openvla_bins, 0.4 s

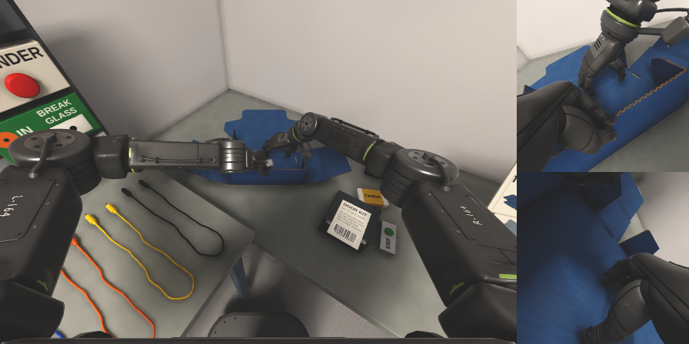R 71 -63 748, 2 44 90, -99 -14 9, 62, tips 9 3 104, 16 77 105, 3 78 105, -11 79 102, -23 80 90. L 21 2 630, 35 63 70, -11 76 -64, 0, tips 14 -33 104, 18 -43 104, 4 -42 105, -10 -43 100, -23 -41 92. Base. Head 0 50. Camera 544, 0 -65 -76

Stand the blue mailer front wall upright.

139 82 85 137 128 121 100 129 146 127 127 117 127 128 121 127 128 119 128 128 120 130 128 129 131 128 128 128 0 128 128 128 128 128 128 128 128 128 128 128 128 128 128 128 128 128 128 128 128
